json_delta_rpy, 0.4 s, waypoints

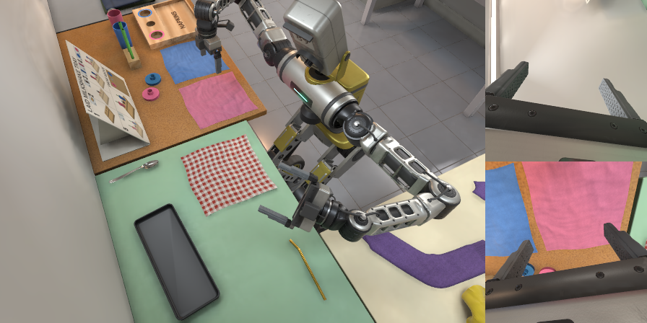R 276 -342 167, 0 0 -100, 0 100 0, 110. L 446 304 314, 57 -80 18, 62 28 -74, 110. Base. Camera 709 603 1022, -28 -48 -83, -85 53 -1

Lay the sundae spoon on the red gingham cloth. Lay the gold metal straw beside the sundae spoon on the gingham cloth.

{"left": {"position": {"x": -22.6, "y": -21.7, "z": -87.3}, "rotation": {"roll": 38.2, "pitch": -12.3, "yaw": -18.8}}, "base": {"forward": -0.2, "left": 0.0, "turn_left": 0.0}}
